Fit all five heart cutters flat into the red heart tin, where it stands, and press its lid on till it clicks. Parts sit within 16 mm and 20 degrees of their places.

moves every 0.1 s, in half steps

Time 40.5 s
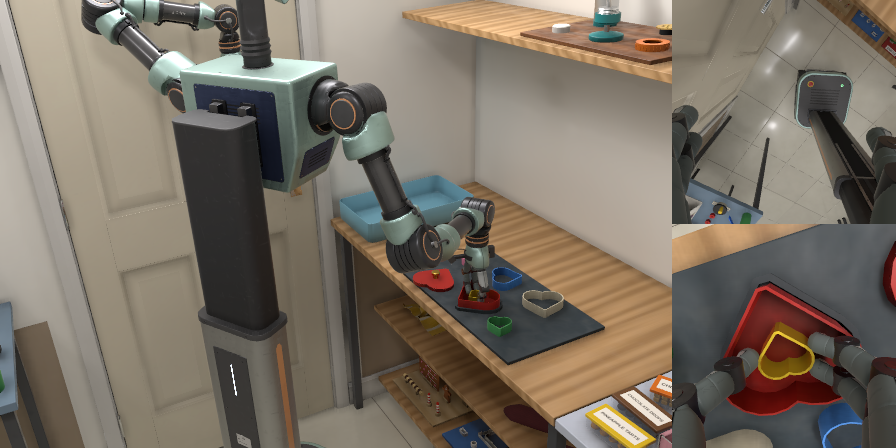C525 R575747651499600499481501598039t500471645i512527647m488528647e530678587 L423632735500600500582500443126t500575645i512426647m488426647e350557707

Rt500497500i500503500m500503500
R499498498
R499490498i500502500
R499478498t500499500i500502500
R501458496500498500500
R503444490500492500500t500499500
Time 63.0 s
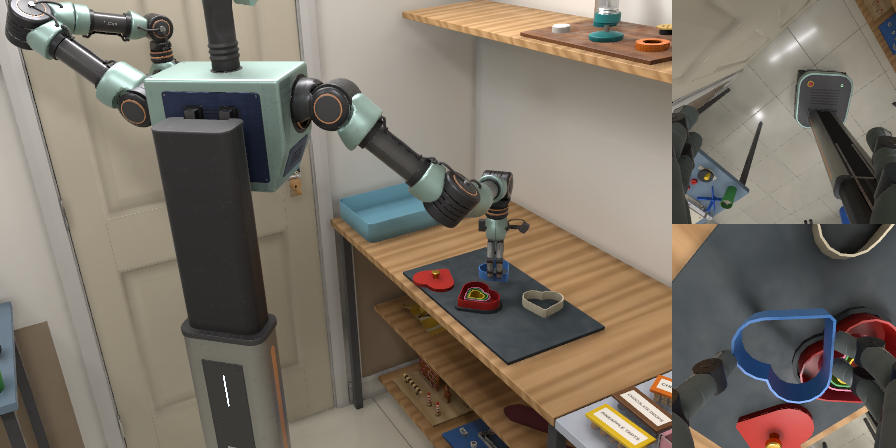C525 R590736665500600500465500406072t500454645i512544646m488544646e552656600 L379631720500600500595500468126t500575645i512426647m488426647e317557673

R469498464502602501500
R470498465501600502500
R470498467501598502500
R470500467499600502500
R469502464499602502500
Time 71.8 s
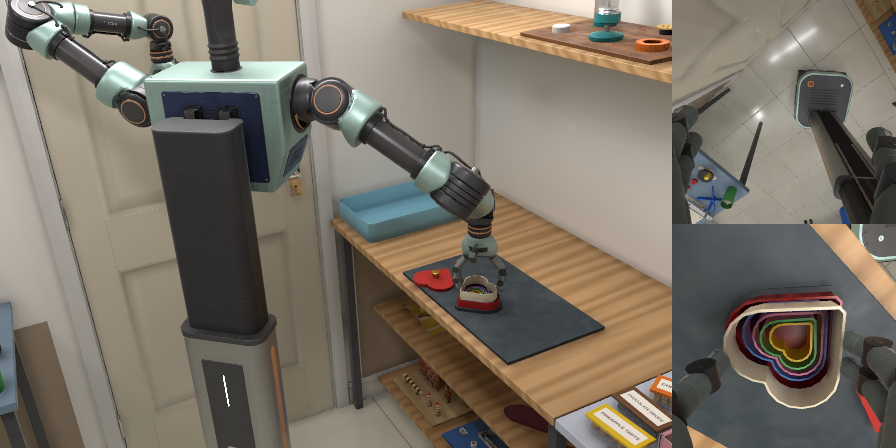C525 R577741650501600499407501536085t500449646i512551647m488551647e554644584 L379631720500600500595500468126t500575645i512426647m488426647e317557673

R499516498
R498510499
R498504499
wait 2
Rt500508500
Rt500504500i500497500m500497500
Rt500499500i500501500m500501500
Rt500498500i500502500m500502500
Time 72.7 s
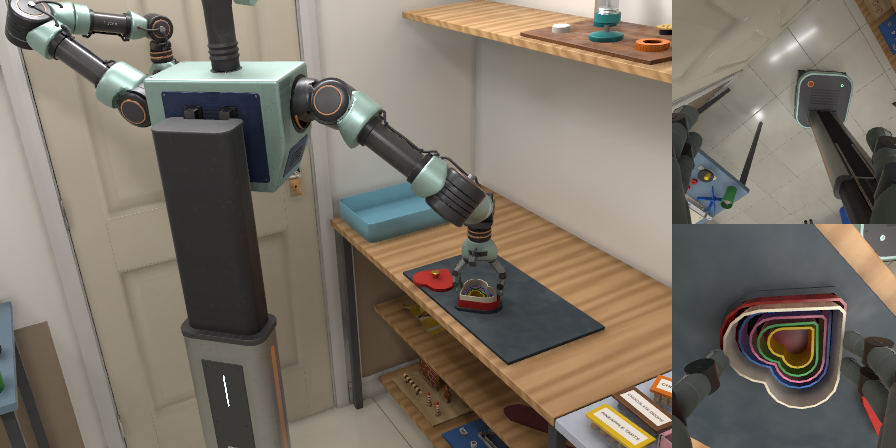C525 R577743650501600499407501536087t500447646i512552647m488552647e551648584 L379631720500600500595500468126t500575645i512426647m488426647e317557673

Rt500497500i500503500m500503500
Rt500497500i500504500m500504500
Rt500497500i500502500m500502500
Rt500497500m500502500
Ri500501500
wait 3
R499494498t500506499i500496499m500497499
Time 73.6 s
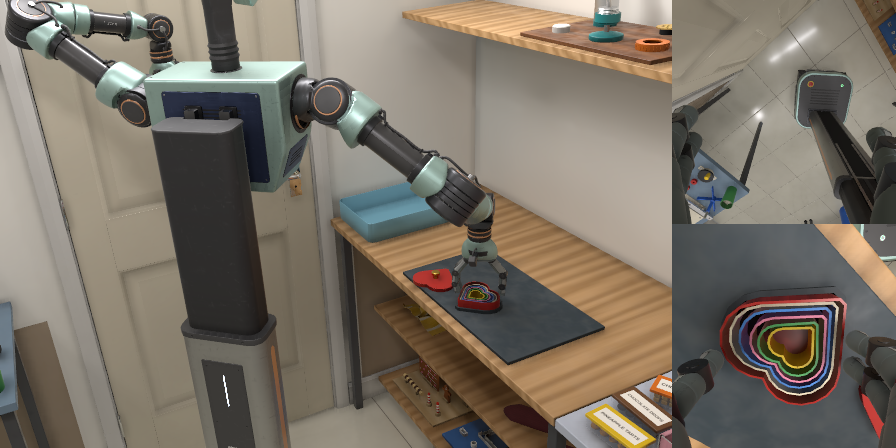C525 R577743650501600499407501536096t500443646i512556647m488556647e551648584 L379631720500600500595500468126t500575645i512426647m488426647e317557673

R499486498t500513499i500490499m500490499
R498472499i500489500m500489500
R495462505500504500500t500508500i500488500m500488500
R484466520500520500500t500504500i500488500m500488500
R469480537500538500500t500503500i500488500m500488500
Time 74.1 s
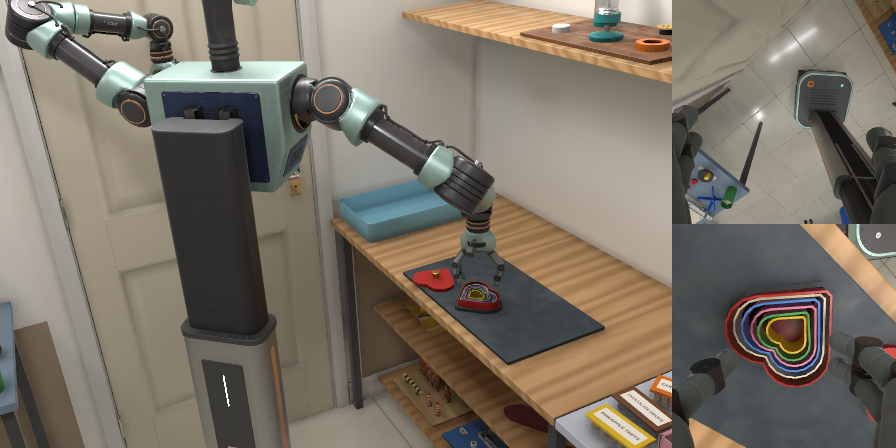C525 R576737651501600499409501542068t500456645i512541647m488541647e555641584 L379631720500600500595500468126t500575645i512426647m488426647e317557673

R452490559502556501500t500505500i500488500m500488500
R439496576502572501500t500509500i500495500m500495500
R435500583502580501500t500512500i500495500m500495500
R434502585502582501500t500501500i500499500m500499500
R438506580502576501500t500502499i500494499m500494499
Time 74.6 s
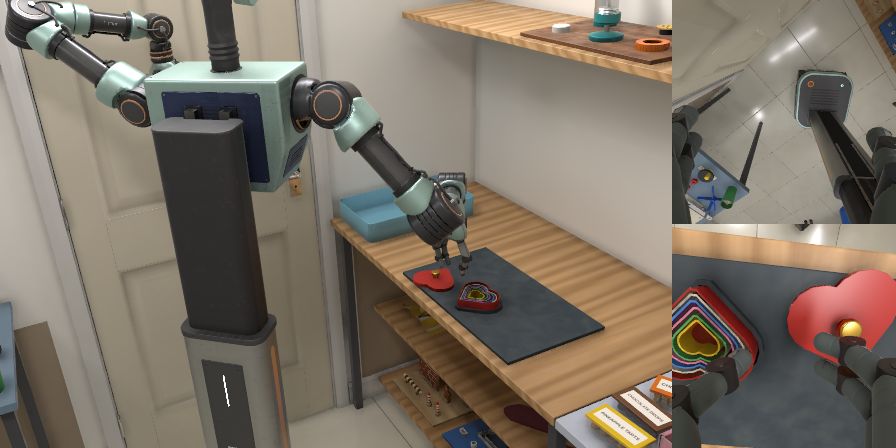C525 R561736671500600500452500588047t500466645i512531647m488531647e540665595 L379631720500600500595500468126t500575645i512426647m488426647e317557673

R448510566500564500500t500503500i500497500m500497500
R468508541500542500500i500498500
R484504518502522501500t500504500
R495502503t500501500i500499500m500499500
R498500499t500504499i500496499m500496499
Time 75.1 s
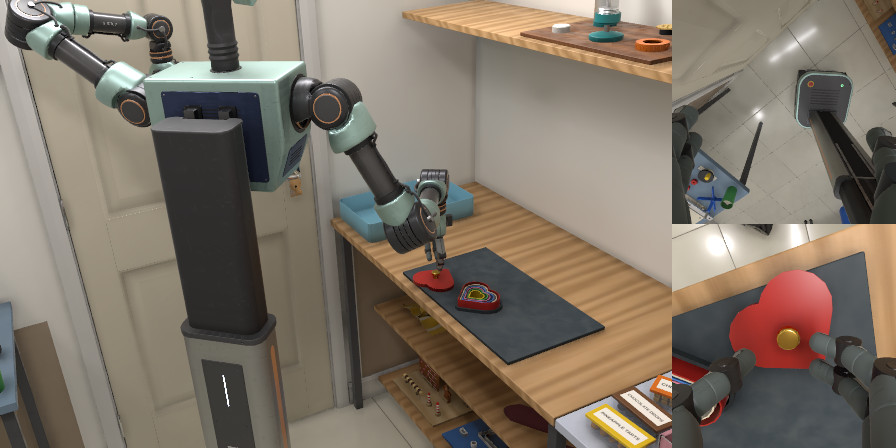C525 R553738682500600500484500599041t500469645i512528646m488528647e530674605 L379632721500600500595500468126t500575645i512426647m488426647e317557673

R501500498500500500500t500501500i500499500m500499500
Rt500505500i500497500m500497500
Rt500500501i500502501m500502501
R498506501m500502500
R498516501
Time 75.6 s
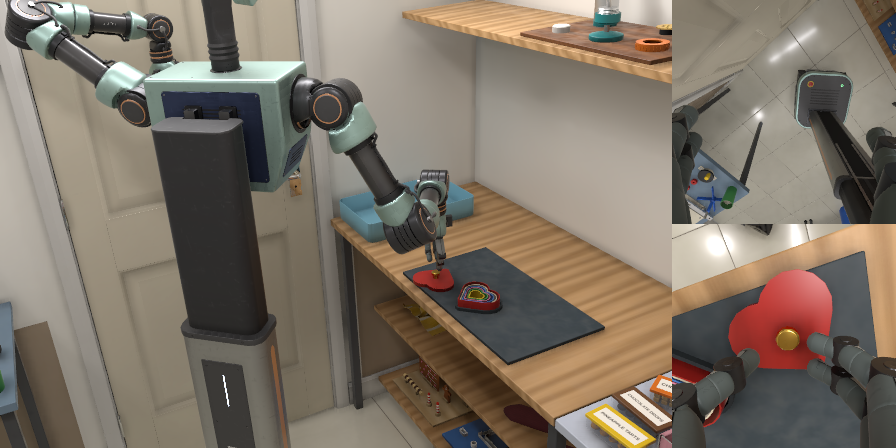C525 R552739682500600500484500599038t500472646i512527647m488527647e529675606 L379632721500600500595500468126t500575645i512426647m488426647e317557673

R498534499
R501546498
R499540498
R501526498
hold
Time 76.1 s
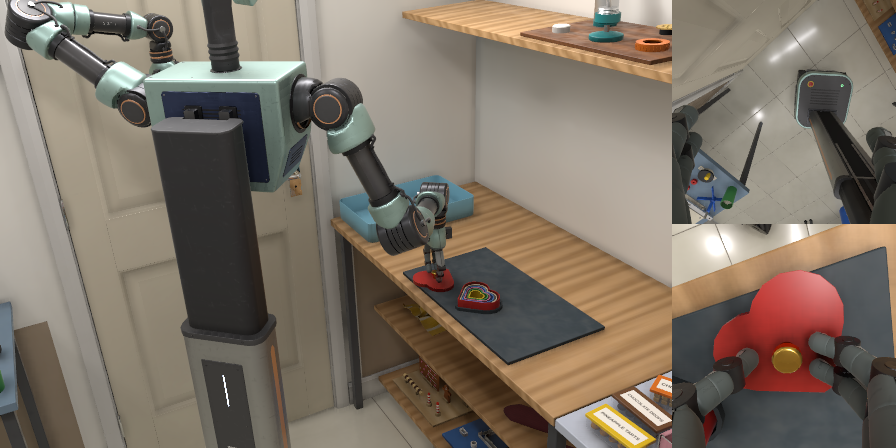C525 R552748682500600500484500599039t500471646i512527647m488528646e525677608 L379632721500600500595500468126t500575645i512426647m488426647e317557673

hold
Ri500501500
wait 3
R499500498t500509500i500491500m500492500
Rt500513500i500488500m500488500
Rt500513500i500488500m500488500
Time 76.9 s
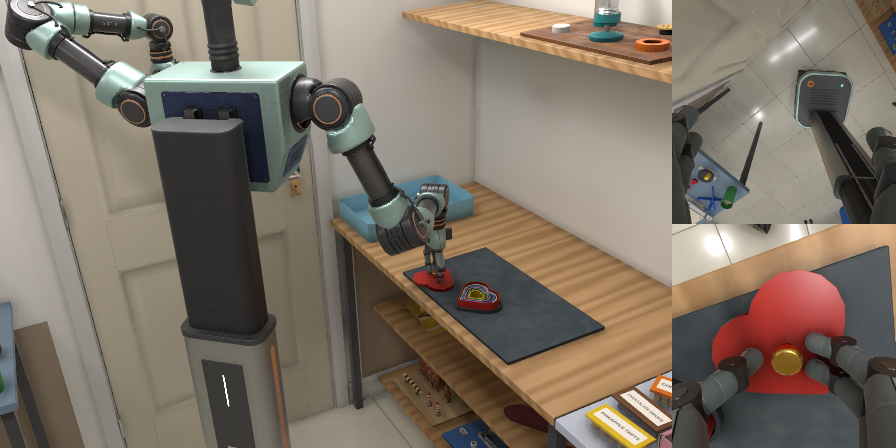C525 R552748682500600500484500599028t500477646i512522647m488522647e525677608 L379632720500600500595500468126t500575645i512426647m488426647e317557673

Ri500489500m500489500
Rt500506498i500496499m500497499
Rt500510495i500493496m500494497
Rt500514493i500490495m500491496
Rm500491496
